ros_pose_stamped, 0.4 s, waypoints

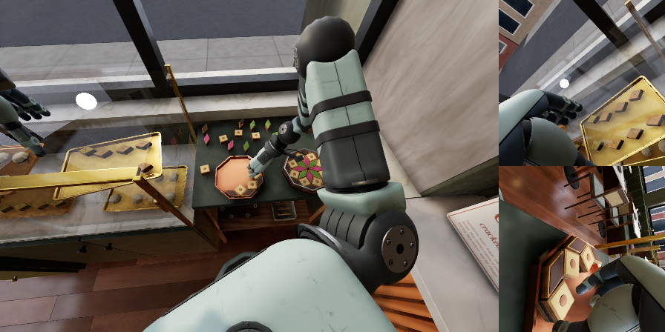R 396 -224 33, 32 9 -94, -29 96 -1, 24, tips 13 14 104, 12 64 105, 6 36 62, -9 34 55. L 471 166 393, 0 0 -100, -100 0 0, 81, tips 13 10 103, 18 -89 104, 3 -89 105, -11 -90 102. Base. Head -30 58. Camera 115 -35 616, 46 -26 -85, -50 -87 0
right_pose: {position: {x: 0.3956, y: -0.2243, z: 0.0329}, orientation: {x: -0.144, y: 0.975, z: 0.021, w: 0.169}}
right_gripper: {position: 0.0235}
right_thumb: {thumb_x: 0.0126, thumb_y: 0.0140, thumb_z: 0.1044}
right_index: {index_x: 0.0122, index_y: 0.0639, index_z: 0.1053}
right_middle: {middle_x: 0.0056, middle_y: 0.0362, middle_z: 0.0620}
right_ring: {ring_x: -0.0085, ring_y: 0.0338, ring_z: 0.0553}
left_pose: {position: {x: 0.4713, y: 0.1661, z: 0.3926}, orientation: {x: 0.707, y: -0.707, z: -0.001, w: 0.000}}
left_gripper: {position: 0.0806}
left_thumb: {thumb_x: 0.0126, thumb_y: 0.0103, thumb_z: 0.1033}
left_index: {index_x: 0.0178, index_y: -0.0890, index_z: 0.1043}
left_middle: {middle_x: 0.0033, middle_y: -0.0895, middle_z: 0.1053}
left_ring: {ring_x: -0.0106, ring_y: -0.0901, ring_z: 0.1021}
base: {forward: 0.0000, left: 0.0000, turn_left: 0.000}
head: {pan: -0.522, tilt: 1.014}

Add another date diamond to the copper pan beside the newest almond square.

right_pose: {position: {x: 0.3685, y: -0.2692, z: 0.0523}, orientation: {x: -0.043, y: 0.984, z: 0.006, w: 0.172}}
right_gripper: {position: 0.0216}
right_thumb: {thumb_x: 0.0126, thumb_y: 0.0158, thumb_z: 0.1044}
right_index: {index_x: 0.0127, index_y: 0.0622, index_z: 0.1053}
right_middle: {middle_x: 0.0046, middle_y: 0.0362, middle_z: 0.0622}
right_ring: {ring_x: -0.0085, ring_y: 0.0338, ring_z: 0.0555}
left_pose: {position: {x: 0.4711, y: 0.1662, z: 0.3927}, orientation: {x: 0.707, y: -0.707, z: -0.001, w: 0.000}}
base: {forward: 0.0002, left: -0.0007, turn_left: 0.001}
head: {pan: -0.522, tilt: 1.003}
